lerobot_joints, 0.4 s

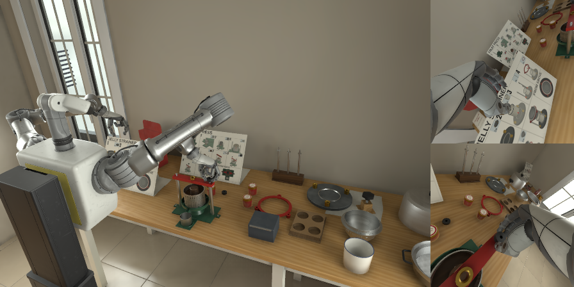R joints 108 64 -120 116 -105 81 -39, 521 -316 224, 0 1 -100, 36 -93 0, 21, tips 16 32 134, 26 70 135, 7 69 135, -11 47 60. L joints 61 85 -51 121 90 -56 14, 606 310 342, 0 0 -100, -78 63 0, 42, tips 14 -22 134, 25 -80 135, 7 -80 135, -11 -43 71. Torso joints 778. Base. Camera -559 -941 995, 80 43 -43, 45 -89 -6
{"right_j1.pos": 107.9, "right_j2.pos": 64.4, "right_j3.pos": -119.6, "right_j4.pos": 116.4, "right_j5.pos": -105.3, "right_j6.pos": 81.4, "right_j7.pos": -38.7, "right_grip.pos": 20, "right_thumb_x.pos": 15.6, "right_thumb_y.pos": 32.3, "right_thumb_z.pos": 134.0, "right_index_x.pos": 25.9, "right_index_y.pos": 70.3, "right_index_z.pos": 134.9, "right_middle_x.pos": 6.6, "right_middle_y.pos": 69.1, "right_middle_z.pos": 134.7, "right_ring_x.pos": -10.7, "right_ring_y.pos": 47.0, "right_ring_z.pos": 60.1, "left_j1.pos": 61.1, "left_j2.pos": 85.1, "left_j3.pos": -50.6, "left_j4.pos": 120.9, "left_j5.pos": 89.7, "left_j6.pos": -56.4, "left_j7.pos": 14.2, "left_grip.pos": 41, "left_thumb_x.pos": 13.8, "left_thumb_y.pos": -21.6, "left_thumb_z.pos": 133.9, "left_index_x.pos": 25.5, "left_index_y.pos": -79.8, "left_index_z.pos": 135.5, "left_middle_x.pos": 6.7, "left_middle_y.pos": -80.0, "left_middle_z.pos": 135.3, "left_ring_x.pos": -10.6, "left_ring_y.pos": -43.3, "left_ring_z.pos": 71.2, "t1.pos": 778.4, "forward.pos": 0.0, "left.pos": 0.0, "turn_left.pos": 0.0}

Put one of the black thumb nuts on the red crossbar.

{"right_j1.pos": 101.4, "right_j2.pos": 58.7, "right_j3.pos": -117.1, "right_j4.pos": 95.0, "right_j5.pos": -75.9, "right_j6.pos": 93.5, "right_j7.pos": -7.9, "right_grip.pos": 6, "right_thumb_x.pos": 13.6, "right_thumb_y.pos": 51.3, "right_thumb_z.pos": 128.0, "right_index_x.pos": 24.0, "right_index_y.pos": 59.1, "right_index_z.pos": 131.3, "right_middle_x.pos": 6.5, "right_middle_y.pos": 61.8, "right_middle_z.pos": 131.8, "right_ring_x.pos": -10.6, "right_ring_y.pos": 46.3, "right_ring_z.pos": 60.4, "left_j1.pos": 61.0, "left_j2.pos": 85.1, "left_j3.pos": -50.6, "left_j4.pos": 121.0, "left_j5.pos": 89.6, "left_j6.pos": -56.3, "left_j7.pos": 14.2, "left_grip.pos": 40, "left_thumb_x.pos": 13.4, "left_thumb_y.pos": -21.1, "left_thumb_z.pos": 133.9, "left_index_x.pos": 25.4, "left_index_y.pos": -79.8, "left_index_z.pos": 135.5, "left_middle_x.pos": 6.7, "left_middle_y.pos": -79.9, "left_middle_z.pos": 135.3, "left_ring_x.pos": -10.7, "left_ring_y.pos": -43.9, "left_ring_z.pos": 71.1, "t1.pos": 779.4, "forward.pos": -0.2, "left.pos": -0.1, "turn_left.pos": 0.0}
